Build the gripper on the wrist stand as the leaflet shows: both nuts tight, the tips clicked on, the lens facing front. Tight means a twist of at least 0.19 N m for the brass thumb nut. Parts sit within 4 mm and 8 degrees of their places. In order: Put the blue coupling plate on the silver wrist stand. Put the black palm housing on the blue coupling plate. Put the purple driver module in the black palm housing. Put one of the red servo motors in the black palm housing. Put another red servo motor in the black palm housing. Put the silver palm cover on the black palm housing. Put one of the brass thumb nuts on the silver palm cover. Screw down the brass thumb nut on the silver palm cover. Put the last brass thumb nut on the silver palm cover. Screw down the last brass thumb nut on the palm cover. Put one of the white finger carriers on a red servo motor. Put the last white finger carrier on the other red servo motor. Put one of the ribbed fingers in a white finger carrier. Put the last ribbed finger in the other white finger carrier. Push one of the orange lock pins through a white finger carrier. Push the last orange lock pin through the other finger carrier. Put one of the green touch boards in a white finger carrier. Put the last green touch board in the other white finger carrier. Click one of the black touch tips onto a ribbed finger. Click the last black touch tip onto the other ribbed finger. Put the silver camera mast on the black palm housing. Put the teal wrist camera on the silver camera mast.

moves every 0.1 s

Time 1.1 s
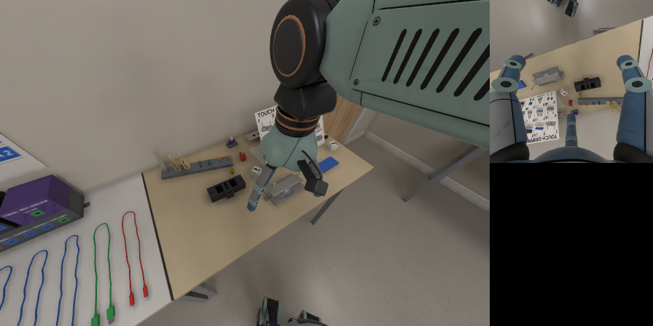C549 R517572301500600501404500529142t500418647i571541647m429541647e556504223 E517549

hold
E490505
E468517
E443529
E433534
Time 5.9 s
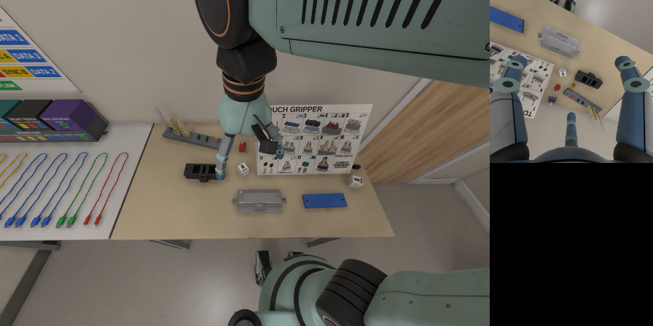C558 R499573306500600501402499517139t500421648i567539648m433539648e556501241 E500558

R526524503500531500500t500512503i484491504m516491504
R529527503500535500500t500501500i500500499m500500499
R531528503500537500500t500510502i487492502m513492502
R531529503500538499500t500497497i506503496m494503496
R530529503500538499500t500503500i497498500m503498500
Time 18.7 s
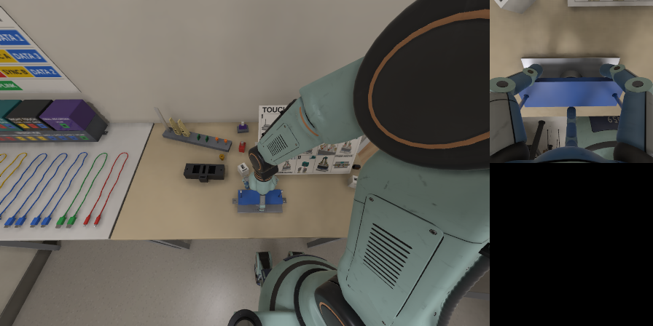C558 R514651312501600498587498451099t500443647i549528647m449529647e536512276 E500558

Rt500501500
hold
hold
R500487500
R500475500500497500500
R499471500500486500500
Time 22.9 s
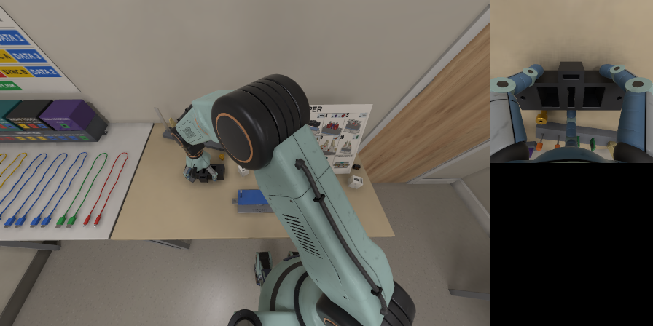C558 R454656337500600500415500553095t500445647i548528646m452527647e504538291 E500558

Rt500510500i489494500m510494500
Rt500509500i490494500m510494500
Rt500504500i499500500m502499500
Rt500504499i494497499m507496499
Rt500509498i488494497m513492497
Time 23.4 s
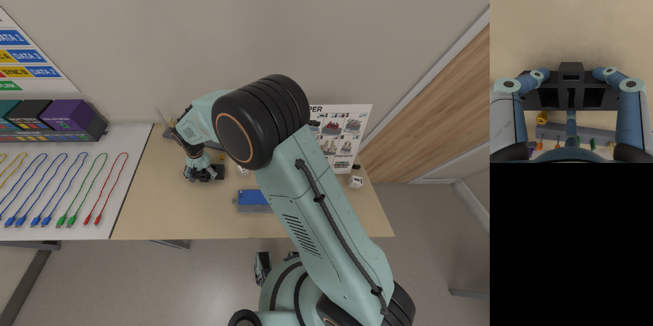C558 R454656337500600500415500553075t500454647i539522647m460523647e504538291 E500558

R500500500t500512497i483491496m518490495
Rt500511498
Rt500514498i484494497m521488495
Ri485497497m521487495
Rm520487495
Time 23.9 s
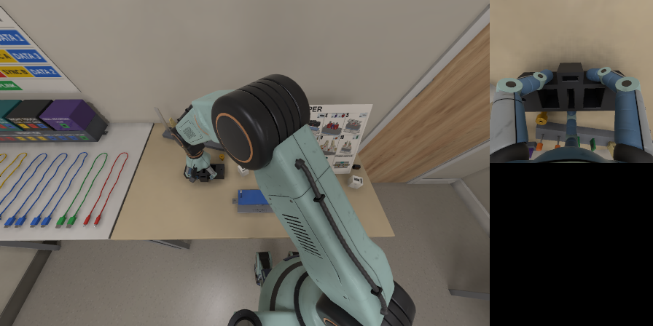C558 R454656337500600500415500553065t500460646i533515645m460523647e504538291 E500558

Rt500510498i485499497
hold
R500497500i485500497
R500495500
R500491500
R500488500
R500485500i485501497
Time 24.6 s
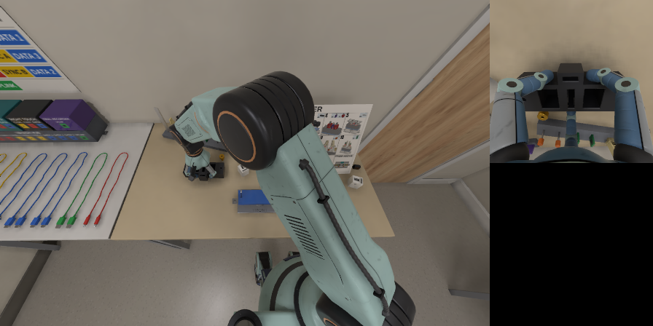C558 R454653337500600500415500553065t500460646i533515645m460523647e505536290 E500558

R500484500
R500489500
R500496500
R500499500i487495497m522488495
hold
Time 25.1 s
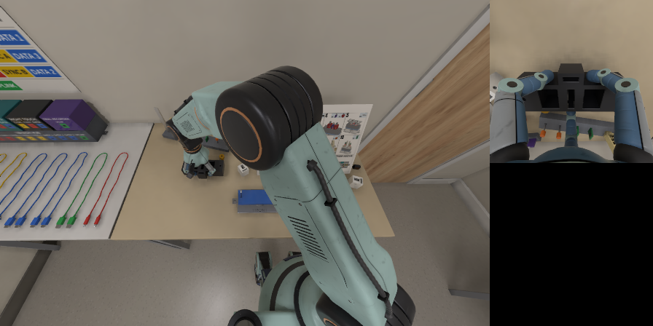C558 R454648337500600500415500553065t500461646i532516646m459523647e506534289 E500558

R500498500500501500500
R500491500500508500500
R500483500500516500500
R501474499500523500500i486499497m522487495
R501469499500529500500
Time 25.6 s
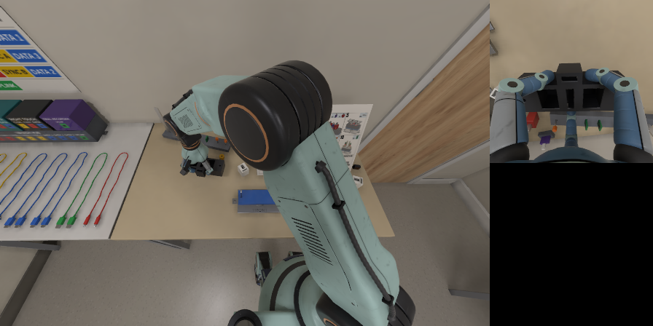C558 R454642337500600500428500570064t500462646i532514646m460523647e508531287 E500558

R503468499500534499500
R506469498500536499500
R510472496500536500500i486500497
R514476494500536500500
R518480492500536500500i486501497
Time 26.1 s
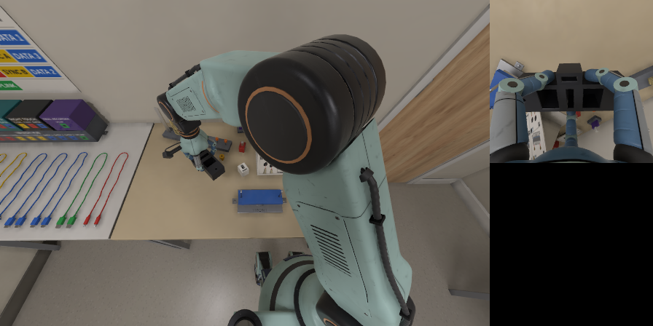C558 R458626335500600500487500599064t500462646i532514646m459523647e514523282 E500558

R520484491500537500500
R524488490500537499500
R527491488499536499500
R531494487499537500500i486501496m522486494
R533497486500537500500
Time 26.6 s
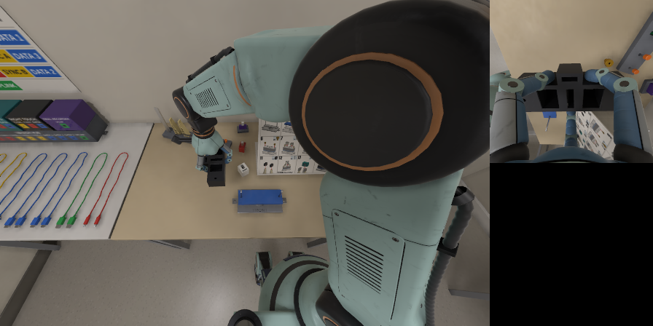C558 R472621329499600500553501585063t500462646i531514646m459523647e525515275 E500558

R534499485500536499500
R535499485500536499500i486502497
R535499485499536499500
R535499485499537499500
R534499485500537499500
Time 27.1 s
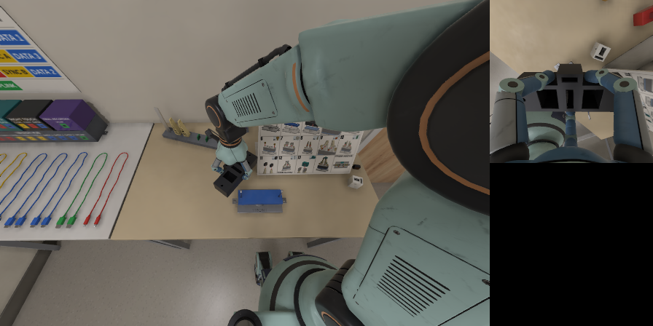C558 R491621321499600500595501532063t500462646i530514645m458522647e536508266 E500558

R535499485500537499500
R534499485500536499500i487503497
R533499485499535500500
R528500487499530500500
R524502490500526499500
